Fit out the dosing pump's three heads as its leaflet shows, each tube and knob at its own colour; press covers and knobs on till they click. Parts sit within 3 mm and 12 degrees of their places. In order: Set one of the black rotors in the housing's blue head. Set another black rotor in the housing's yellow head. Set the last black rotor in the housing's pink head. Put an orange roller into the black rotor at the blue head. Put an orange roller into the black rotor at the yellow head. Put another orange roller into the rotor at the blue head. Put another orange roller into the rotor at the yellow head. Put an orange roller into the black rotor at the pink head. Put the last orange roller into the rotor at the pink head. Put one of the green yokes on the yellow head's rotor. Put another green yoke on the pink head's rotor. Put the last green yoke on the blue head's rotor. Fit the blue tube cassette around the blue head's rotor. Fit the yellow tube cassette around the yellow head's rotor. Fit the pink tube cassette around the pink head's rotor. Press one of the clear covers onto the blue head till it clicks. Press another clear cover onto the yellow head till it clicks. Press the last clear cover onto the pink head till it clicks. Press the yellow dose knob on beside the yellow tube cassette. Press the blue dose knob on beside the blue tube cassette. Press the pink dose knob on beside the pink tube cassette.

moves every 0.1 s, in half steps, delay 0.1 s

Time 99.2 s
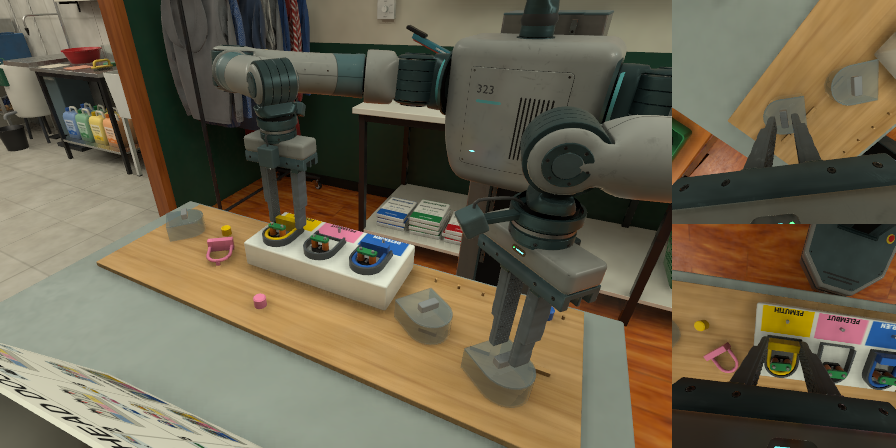C530 R474598421500600500587500451051e440535499 L553600339500600500467500594026e635533317

hold
hold
R503498502500500500510
R503498502500500500507
hold
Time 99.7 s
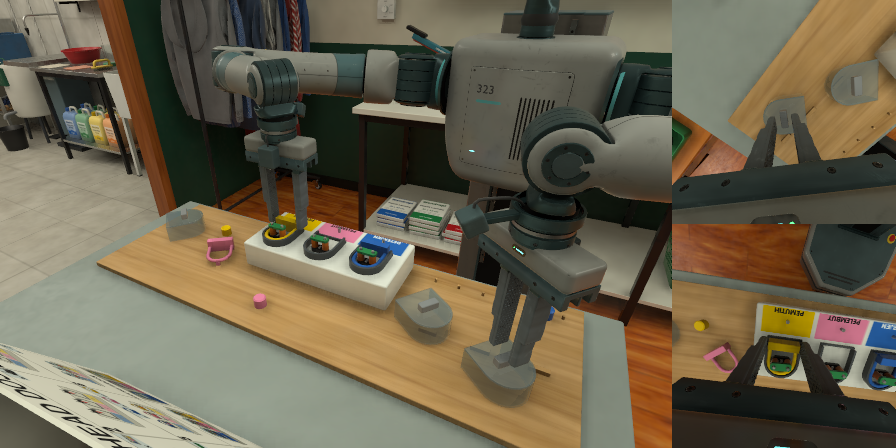C530 R474598421500600500587500451060e440535499 L553600339500600500467500594026e635533317

hold
R503496500
R500478500500502500500
R497458500500508500500
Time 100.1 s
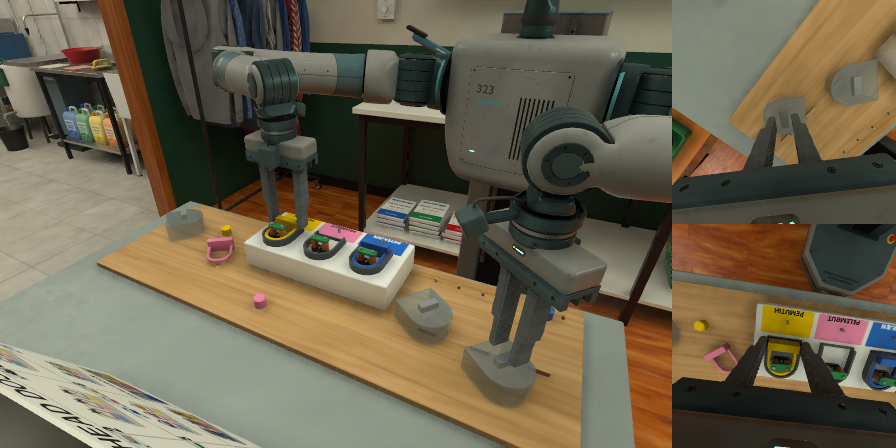C530 R474597421500600500587500451058e440535499 L553600339500600500467500594026e635533317

R483444503499534502500e502474507
R469444505499566502500e503474512
R454460509500592500500e504478518
R447480508500606500503
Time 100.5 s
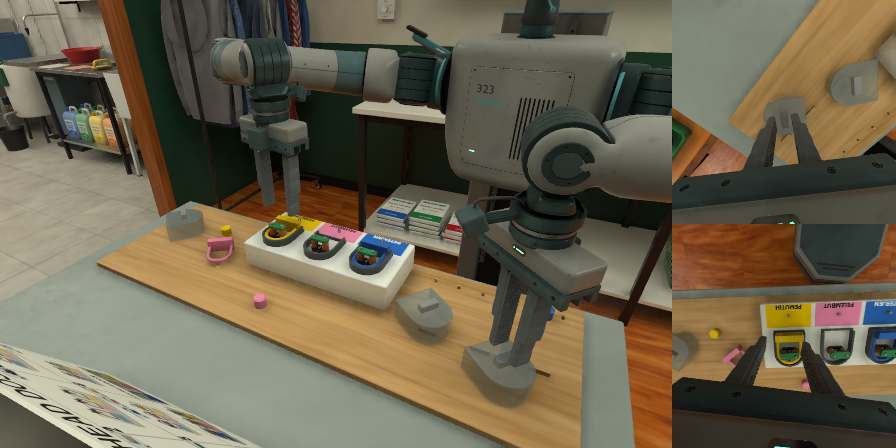C530 R470589422500600500572500431058e440531501 L553600339500600500467500594026e635533317

R444500509500612500500
R442510507500612500500
R442516507500612500500
R444520509500612500504e501508516
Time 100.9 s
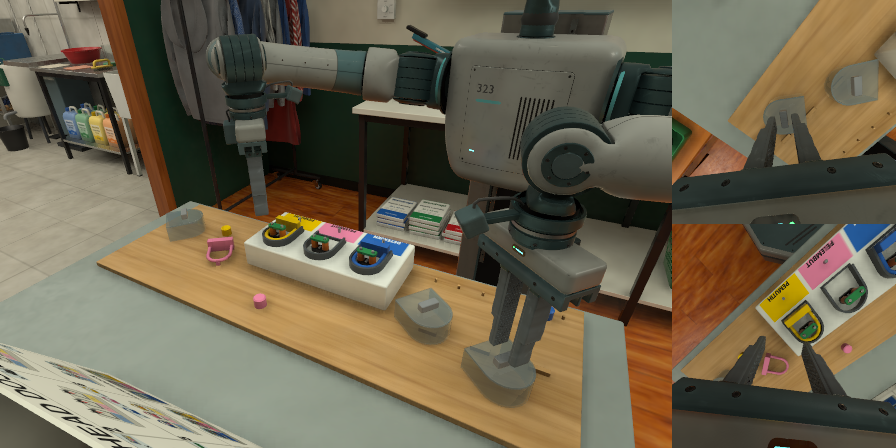C530 R460589423500600500513500401061e441531505 L553600339500600500467500594026e635533317

R444526509500612500500e501506518
R444528509500612500500
R444532509500612503500
R442536507500612503500
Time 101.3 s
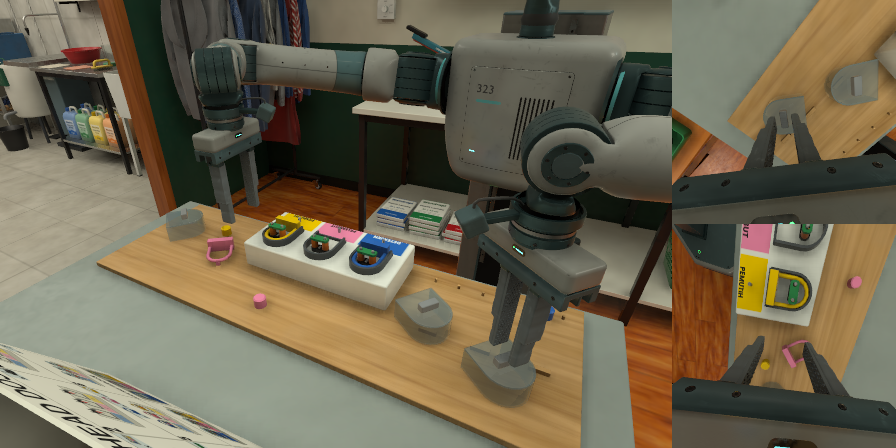C530 R449594424501600500447501415065e441532509 L553600339500600500467500594026e635533317

R444542509499610502500
R447546508499606502500
R457546508500588500500e499514504
R469542505500564500500e499508494
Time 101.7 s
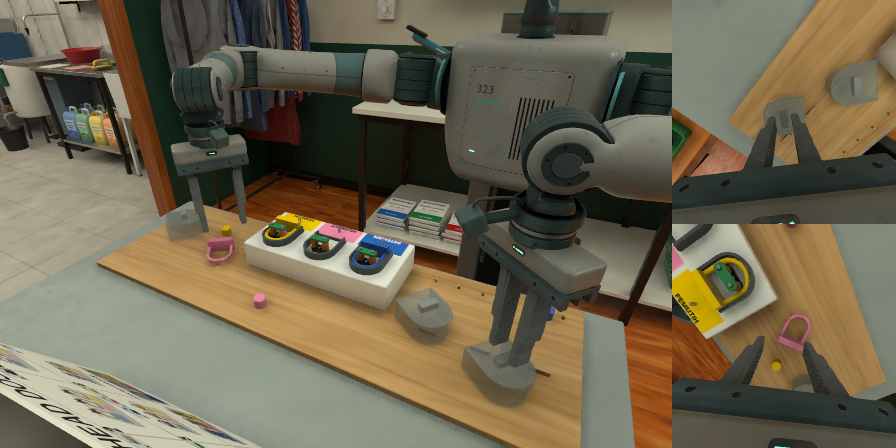C530 R438603426501600500404501472065e441537511 L553600339500600500467500594026e635533317

R483528503499536502500
hold
hold
hold
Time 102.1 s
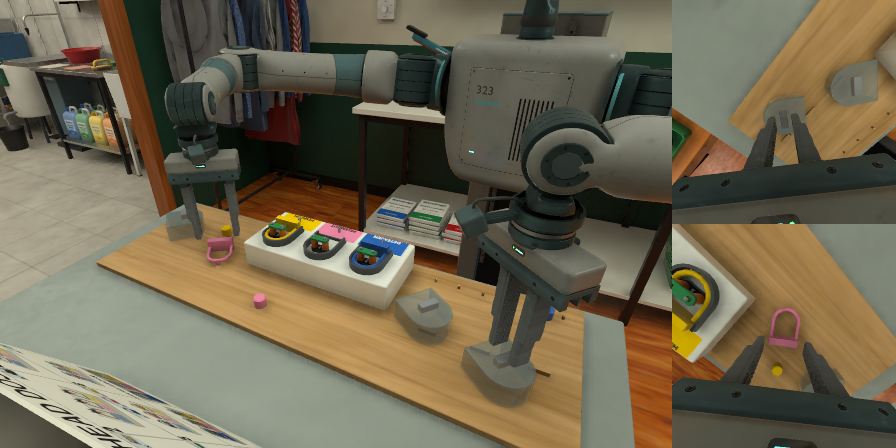C530 R436606426500600500401500488065e441537512 L553600339500600500467500594026e635533317

hold
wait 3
R506496499
hold
hold
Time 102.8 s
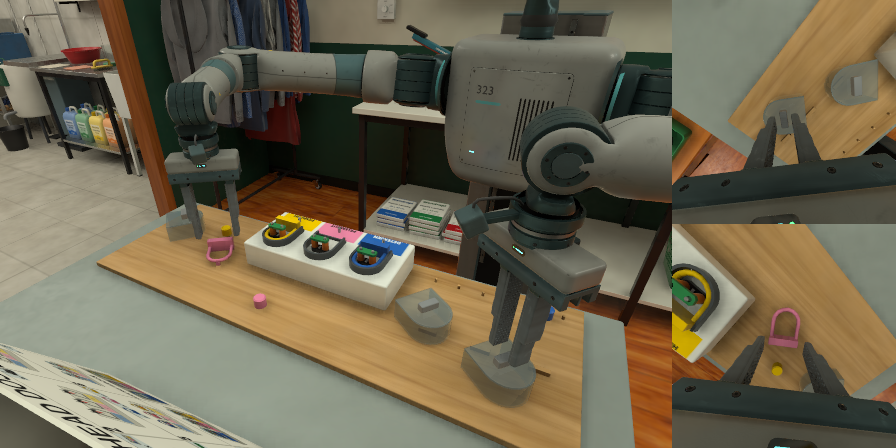C530 R436606426500600499401500488065e441537512 L553600339500600500467500594026e635533317

hold
R503508500
R504518501
R503526502
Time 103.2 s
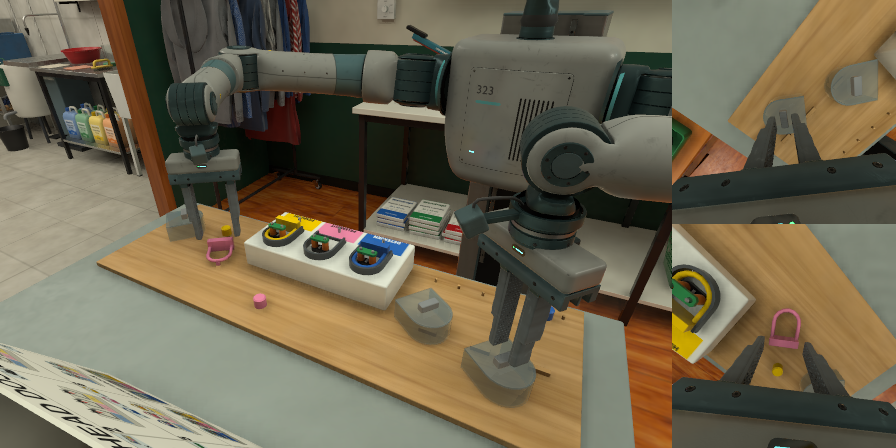C530 R436607426500600499401500488065e441537511 L553600339500600500467500594026e635533317

R503524502
R502516501
R503506500500500500476
hold
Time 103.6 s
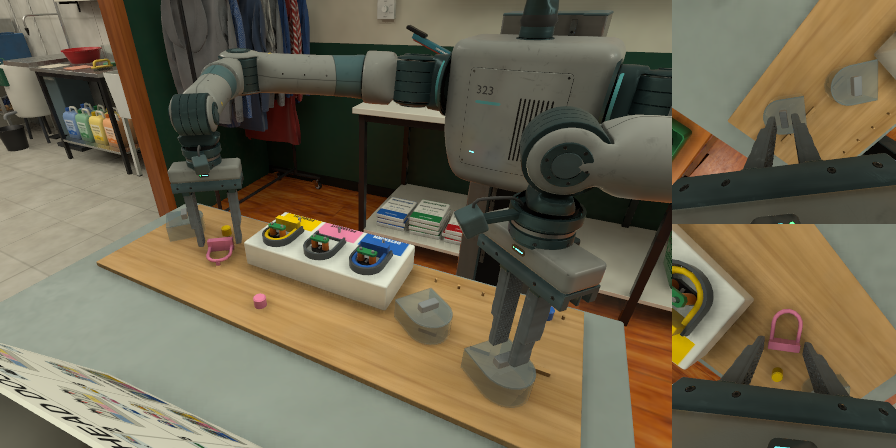C530 R436611426500600500401500488065e441539511 L553600339500600500467500594026e635533317

hold
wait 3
R503494502
R504474501
R508448499
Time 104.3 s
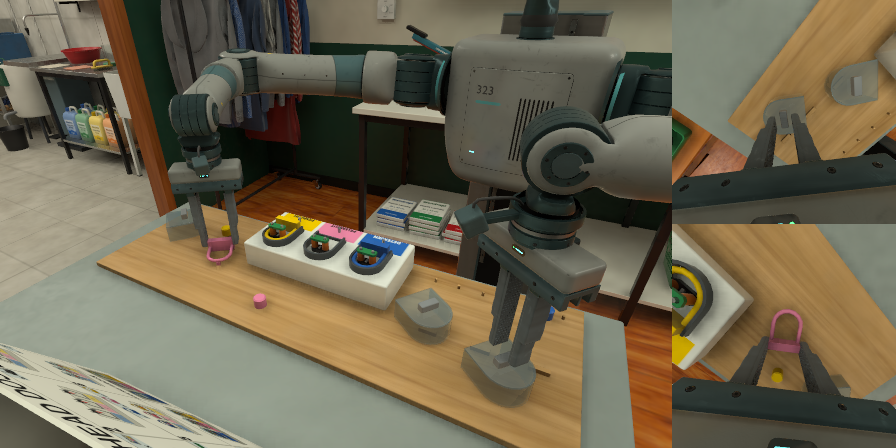C530 R436610426500600500401500488051e441539511 L553600339500600500467500594026e635533317

R523412492
R544384487502496501500
R574374477502494501500
R601382470502492501500e499444450
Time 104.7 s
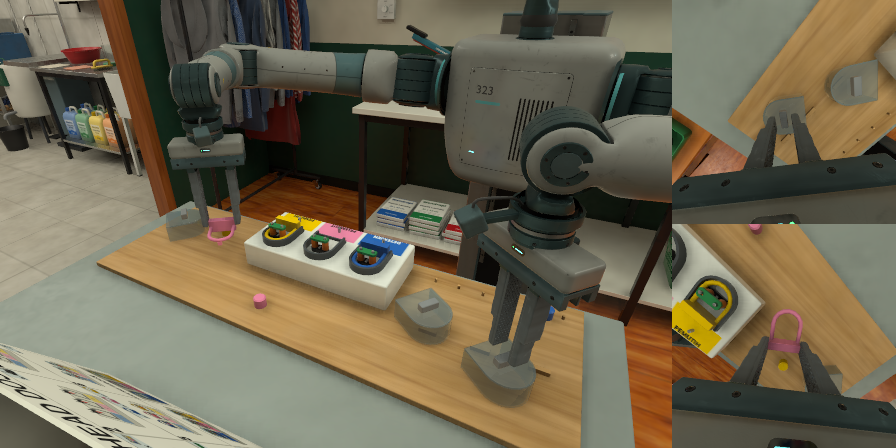C530 R443593424500600499401499486051e441533509 L553600339500600500467500594026e635533317

R624404462501490498500e500446436
R641428457501488498500e502446422
R650458454501486498500
R654484452501486498500
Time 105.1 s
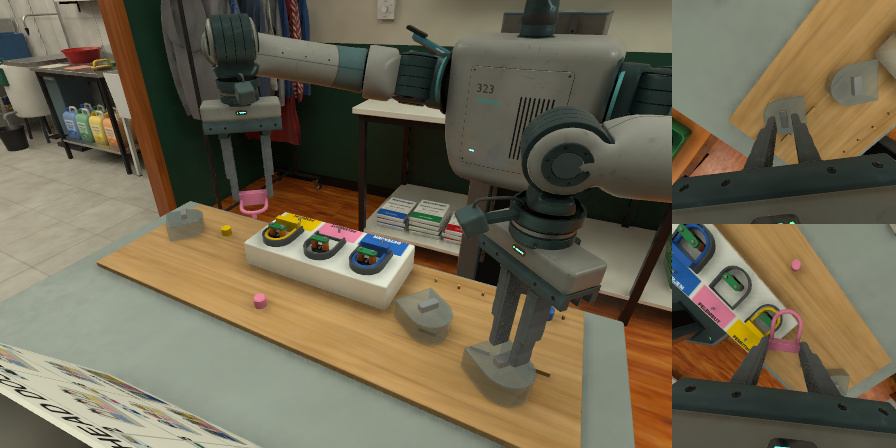C530 R462580418499600500402499481051e441526501 L553600339500600500467500594026e635533317

R642522458500488497500
R620552464500490497500
R581564477
R543558489
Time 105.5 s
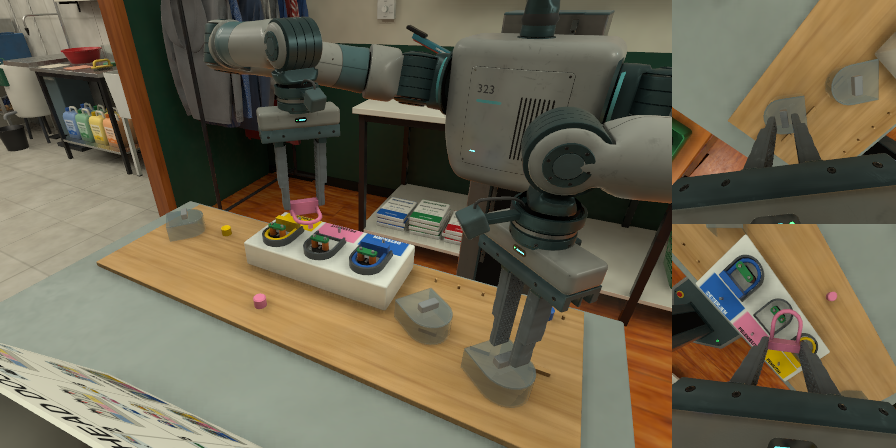C530 R485584410499600500404499474051e442522485 L553600339500600500467500594026e635533317

R516538499
R504518501
hold
hold
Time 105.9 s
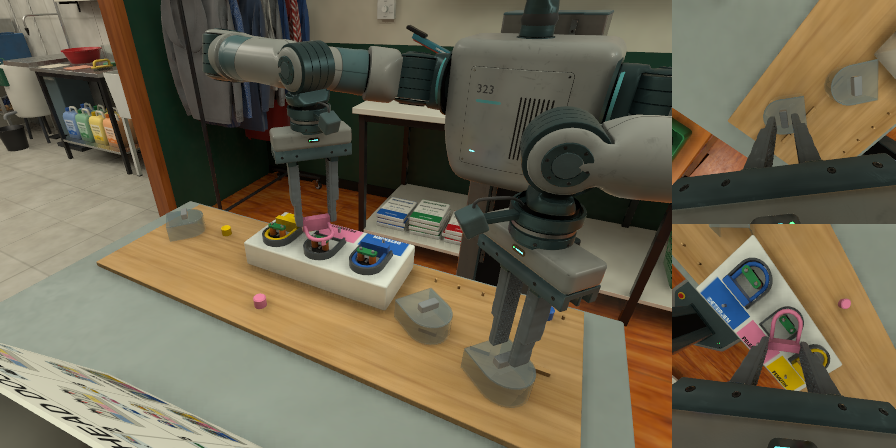C530 R488590410500600500404500473051e442526481 L553600339500600500467500594026e635533317

hold
R503498500506500502500e504490481
R503498500516500505500
R502498497526500509500
R503500500530500510500
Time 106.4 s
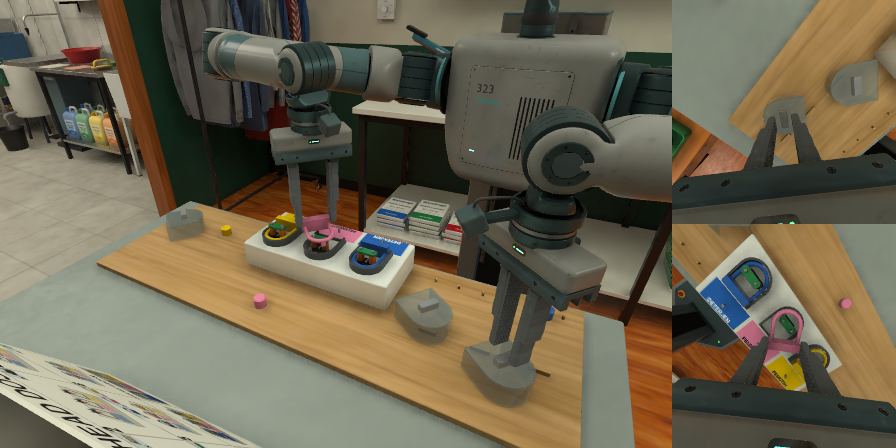C530 R488590409499600505404500473051e443524475 L553600339500600500467500594026e635532317

R503500500526500509500
R502504504518500506500
R501508506
R501510506502502501500
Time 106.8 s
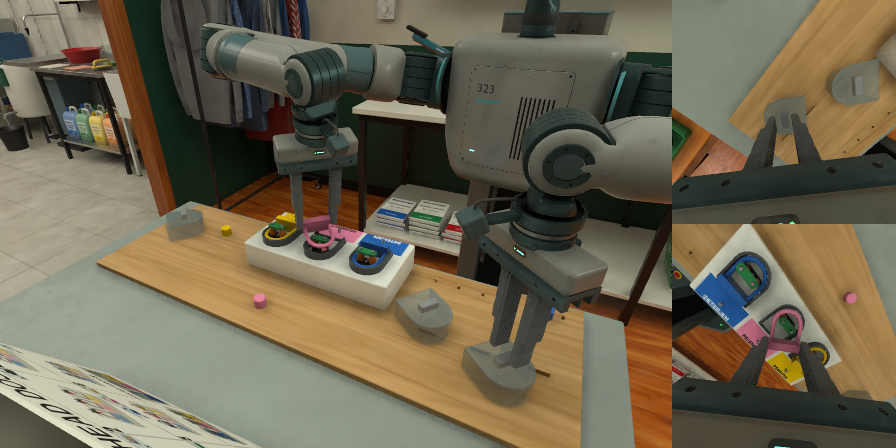C530 R488591409494598519404500473051e445522467 L553600339500600500467500594026e635532317

R502510504500508500500
R505506504498520499500
R508504503500530500500
R510502503499538502500
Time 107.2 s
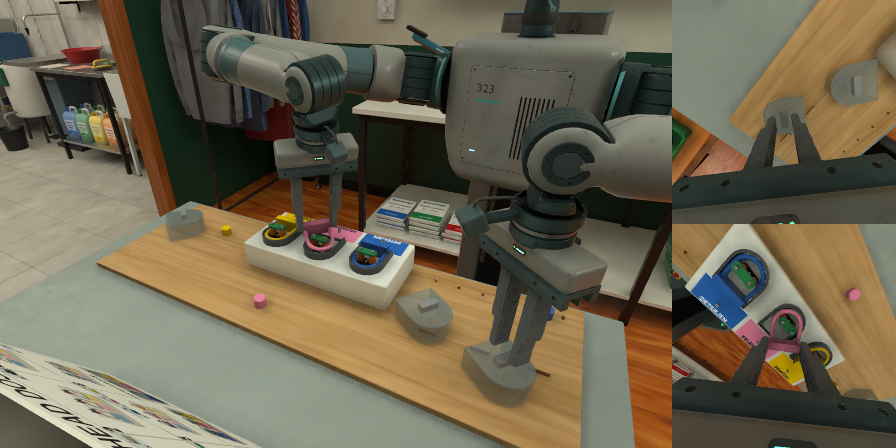C530 R489593410495598520402500478051e445523467 L553600339500600500467500594026e635532317

R513500502499542504500
R515500503500544507500
R516500502500544507500e507490488
R514500501501544508500e507488488
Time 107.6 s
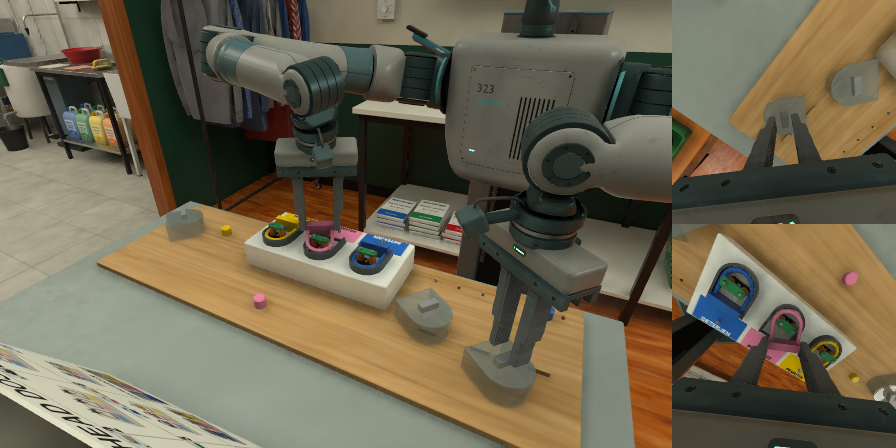C530 R491593410498598521400497506051e445523466 L553600339500600500467500594026e635532317

R514498498501542508500e505486489
R514498498502542507500
R515498496501542506500
R512500497500540503500
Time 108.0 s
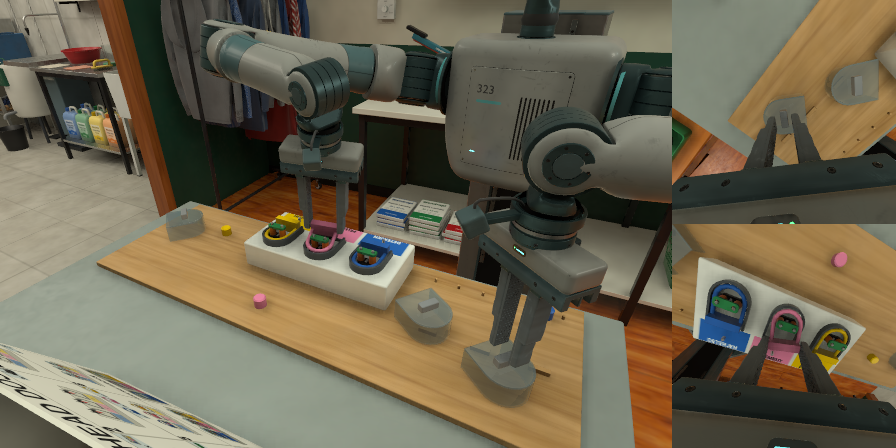C530 R493593410499597522404492528051e446521465 L553600339500600500467500594026e635533317

R511500495497534500500
R507500498494522501500
R504502501490512500500
R503504502484504501500
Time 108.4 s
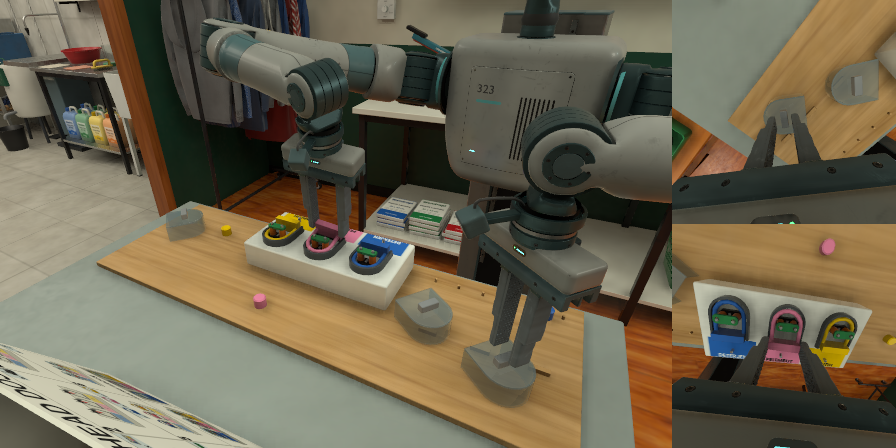C530 R494594409502598521413492548051e446520465 L553600339500600500467500594026e635533317

R502506504479500502500
R502508504475498504500
R502508504475498504500
R502510504480498503500
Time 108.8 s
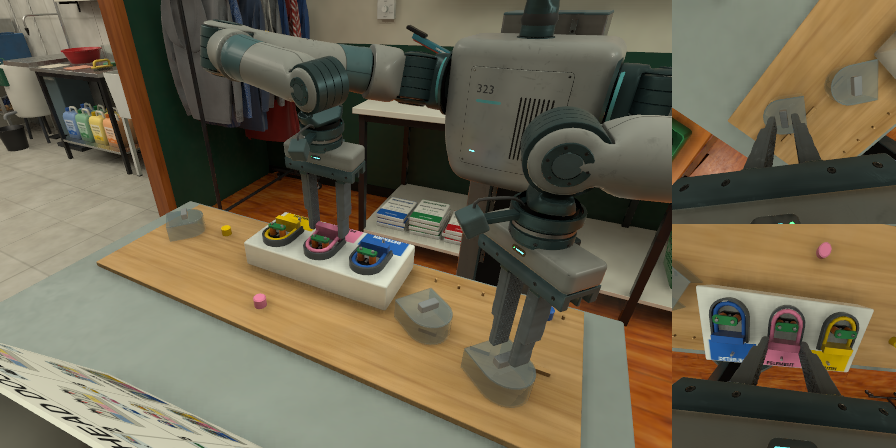C530 R494595409501600508413497550051e444522473 L553600339500600500467500594026e635533317

R503510502487498501500
R502510501
R502508501
hold
